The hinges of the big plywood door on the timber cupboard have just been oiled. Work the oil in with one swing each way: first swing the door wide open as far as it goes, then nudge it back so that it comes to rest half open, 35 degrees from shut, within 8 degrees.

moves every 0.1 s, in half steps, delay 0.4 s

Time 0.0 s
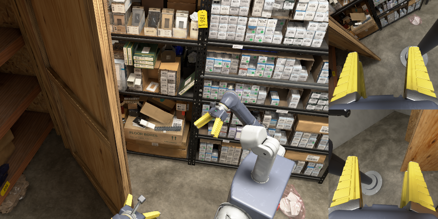C541 R554783529437550441444523579110e645821561 L477781415531562573586515451110e474808316

hold
R493494499500502500500
R483486497501506502500
R464472490504512503500
R445454486504520505500
R426440484504526505500
R418434481505528506500e395458536
R416432480506530508500
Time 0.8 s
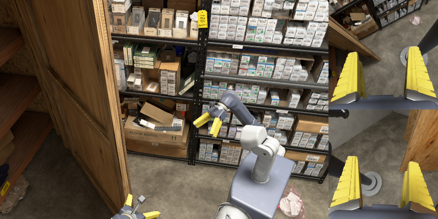C541 R552781528435550443446522581110e643820562 L477781415531562573586515451110e474808316

R416432480506530508500
R416430480505530506500
R415430478506530508500
R415430478506530508500e383418510
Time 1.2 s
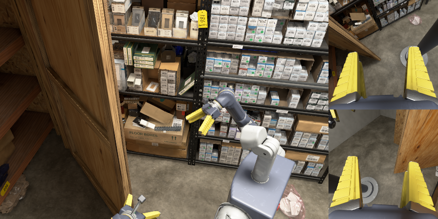C541 R537769525425550457460517590110e627813569 L477781415531562572586515451110e474808316

R417432477506530508500
R415432478503530507500
R414432476506530508500
R414432476506530508500e423376492
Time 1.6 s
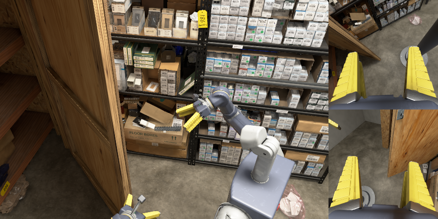C541 R519755520416548476479512597110e604798575 L477781415531562572586515451110e474808316

R416432475506530508500e443356491
R417432477505530506500e453346484
R417432477505530506500e453346471
R415434478506530508500e461340459
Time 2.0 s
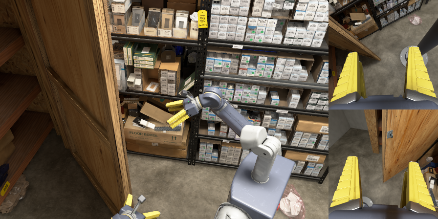C541 R502741516411545496500508600110e582778574 L477781415531562572586515451110e474808316

R417434477508530507500e468334445
R417432479508532507500e469338428
R417432477505532506500e465352415
R419434478505530506500e461374406
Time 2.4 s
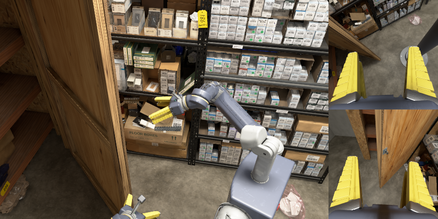C541 R484728511410541517521504598110e571748571 L477781415531562572586515451110e474808316

R424438478505528506500e463390402
R439450482505522506500e475410413
R459464488504516505500e488432433
R478480495e495462460
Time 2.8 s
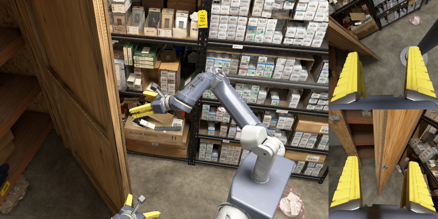C541 R467714506415535539542501591110e564715557 L477781415531562572586515451110e474808316

R490492498500504500500
hold
hold
R499502503
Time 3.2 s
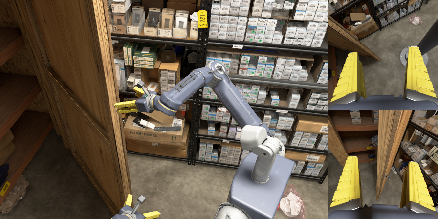C541 R456705503420531552554500584110e558696540 L477781415531562572586515451110e474808316

R487500510e503498501
R475500523e505492497
R452498540e506488493
R435498555500498500460e502488490
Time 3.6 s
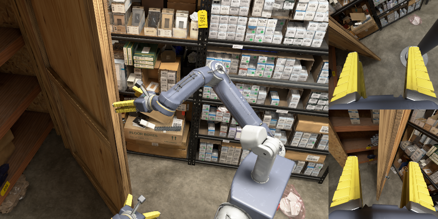C541 R456704503421531553555500583110e558694537 L477781415531562573586515451110e474808316

R429498560501498502460e497490488
R435498555501498502460e489502492
R452498540
R469500528
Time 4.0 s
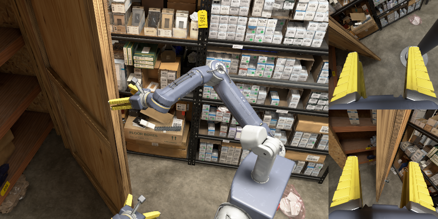C541 R447704511421531552555500583110e559692536 L477781415531562573586515451110e474808316

R486500513500500500465
hold
hold
hold
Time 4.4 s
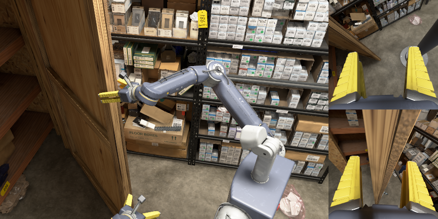C541 R437704519420531552555500584098e557693534 L477781415531562573586515451110e474808316

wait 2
R507500506
R517500512500500500497
R534500526
R553498542
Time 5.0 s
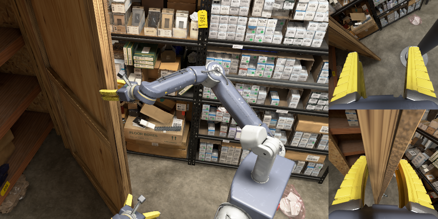C541 R436704520420531552555500584069e556694535 L477781415531562573586515451110e474808316

R572498559
R583498574498502501493
R588500580
R588500585498502501497
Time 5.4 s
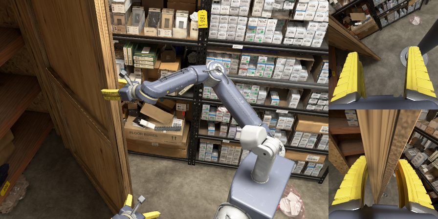C541 R440704523420531552555499584069e561693539 L477781414531562573586515451110e474808316

R587500583e594512560
R583500583499502498500
R581500584
R579502584500502500497
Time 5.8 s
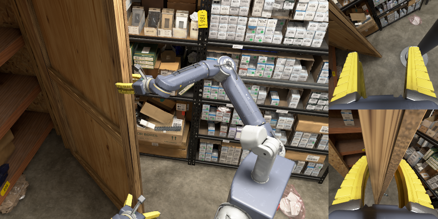C541 R454704534420530552555500583062e573694549 L477781415531562573586515451110e474808316

R578502587500502500500
R577500590e590532537
R574500591500502500500
R574500591500504500500
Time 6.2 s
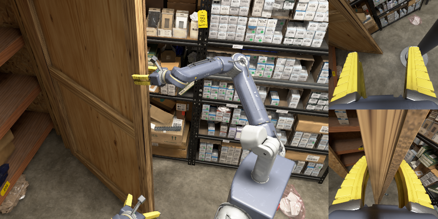C541 R471704551421531553556500583060e593698561 L477781415531561573586515451110e474808316

R570502593
R568502594
R567500597500502500500e571540515
R565500598e567536511
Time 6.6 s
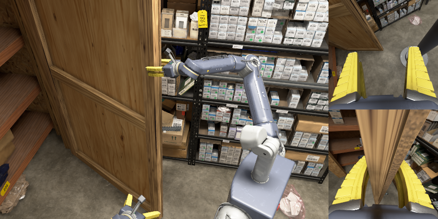C541 R487704568421530553556500583058e611706569 L477781415531562573586515451110e474808316

R562500599e560536510
R560500600500502500500e553536509
R558500601500504500500e545534506
R556500602500504500503e537530505
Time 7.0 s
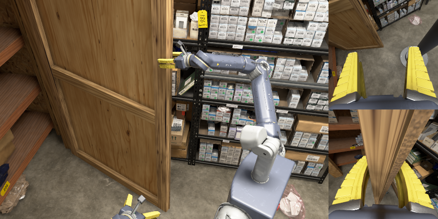C541 R501704587422531554557500582059e627715574 L477781415531562573586515451110e474808316

R554500603e532526503
R553502603500502500505
R549502605
R546500604
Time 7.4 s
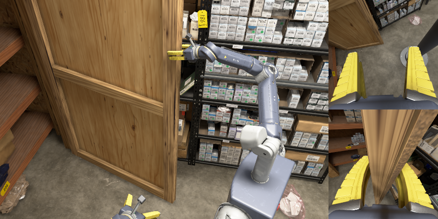C541 R516704610423531555558500581058e640724576 L477781415531562573586515451110e474808316

R545498605500504500500
R544500608500504500504
R540500605e487498501
R534500597e481494502
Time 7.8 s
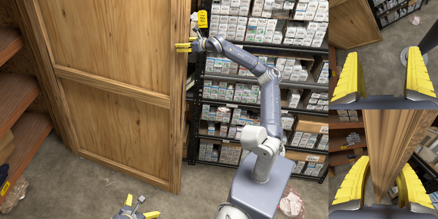C541 R525704629423531556559500581065e643727576 L477781415531562573586515451110e474808316

R526498580501504502500
R519502564
R510500541
R506498522
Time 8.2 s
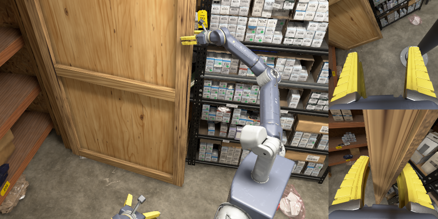C541 R534704650423531556559501581069e642729577 L477781415531562573586515451110e474808316

R499498507
R498498501
hold
hold
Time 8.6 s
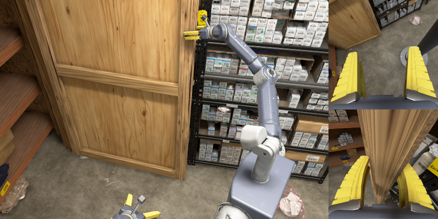C541 R539704665424531557560501580069e637728578 L477781415531562573586515451110e474808316

R498498501
R500498504
R501500511
R502500514500498500500
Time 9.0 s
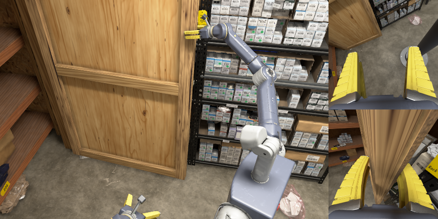C541 R539704666424531557561501580069e637728578 L477781415531562573586515451110e474808316

R502500514
R502500514
R503502512
R503502512
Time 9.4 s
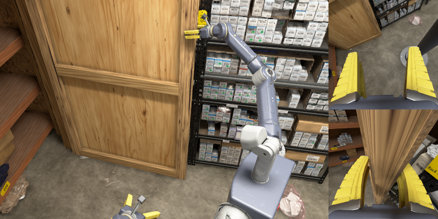C541 R540704667424530557560500580070e636728578 L477781415531562573586515451110e474808316

R504502514500500500500
R504502514
R501502502500500500500
R500502500
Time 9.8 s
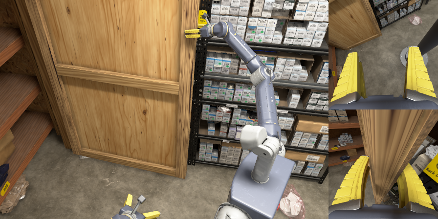C541 R540704669423530556559501581070e634727578 L477781415531562573586515451110e474808316

hold
hold
hold
hold
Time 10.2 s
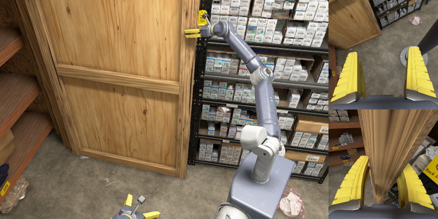C541 R540704670422530555558500581070e633728578 L477781415531562573586515451110e474808316

R499500494
R496500482
R489500463500498500500
R480498443
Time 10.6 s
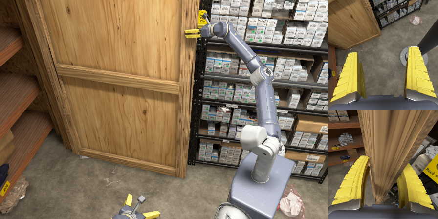C541 R540704670423530556558500581070e634728578 L477781415531562573586515451110e474808316

R472498420499496498500
R463498402499492498500
R457498390500490500500
R453498385500492500500
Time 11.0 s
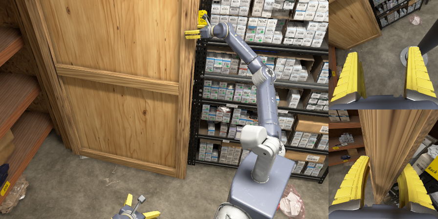C541 R540704665422530555558500581069e636728578 L477781415531562573586515451110e474808316

R451498386500492500500
R449498387500490500500e506490495
R450500389500490500500
R449500391499490498504
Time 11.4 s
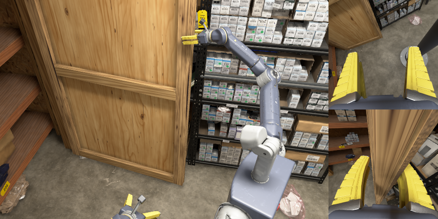C541 R533704646420530552555500584069e643730577 L477781415531562573586515451110e474808316

R447500392499490498500
R444500394500490500509
R442500395500490500500e472476497
R442500395500490500512e467470496
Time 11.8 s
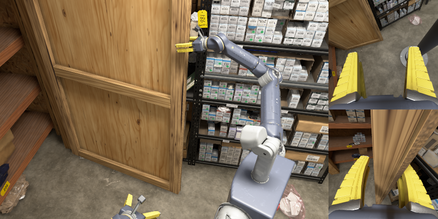C541 R523704624417530548550500587069e644729577 L477781415531562573586515451110e474808316

R442500395500490500500e461468496
R441500397499490498506
R437500399499492498500
R437500399500492500507
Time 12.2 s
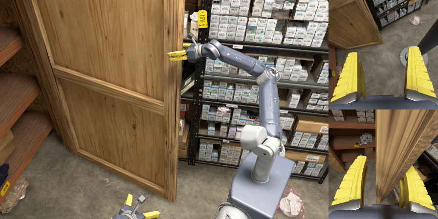C541 R511704602415530542544500590082e640726577 L477781415531562572586515451110e474808316

R436500400500490500500e439466488
R436500402500490500505e436464486
R435498402500492500500e431464484
R434500401500492500504e425466482
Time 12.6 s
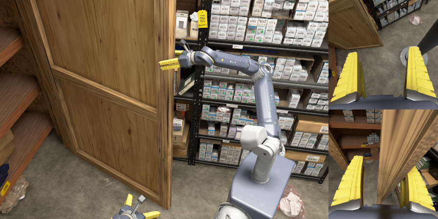C541 R499704581412531537539500592095e631719576 L477781415531562572586515451110e474808316

R432500402500490500500e423468476
R430500402500490500500e421470473
R427500406500490500500e416472471
R424500408500492500500e414474467
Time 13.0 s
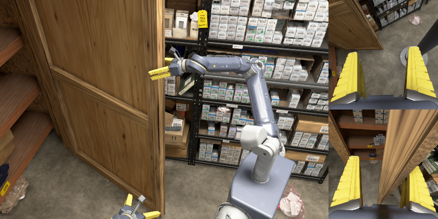C541 R486704561410531532534500594108e617712573 L477781415531562572586515451110e474808316

R422500413500492500500e412478464
R421500416501490502500e413482461
R421498420501490502500
R420500423500490500500
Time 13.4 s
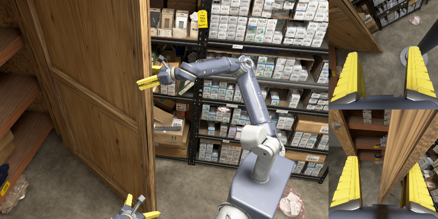C541 R471704541409531526527500596110e601706568 L477781415531562572586515451110e474808316

R420500427500492500500
R421500429501492502500
R422500433501492502500e426498451
R424500436501492502500
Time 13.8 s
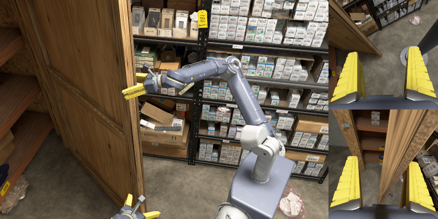C541 R455704524407531520521500598110e583702560 L477781415531562572586515451110e474808316

R426498440500492500500
R425500444500492500500
R426500446501492502500
R428500450501492502500
